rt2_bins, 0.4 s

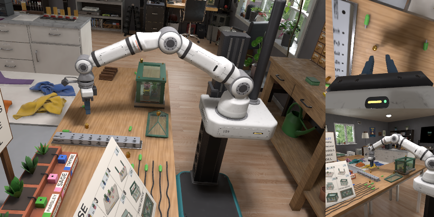R 132 -705 91, 0 -1 -100, -94 -33 0, 32. Base. Camera 1186 -421 733, -86 5 -50, 2 100 8

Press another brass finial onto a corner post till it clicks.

0 128 128 128 128 128 128 182 147 128 128
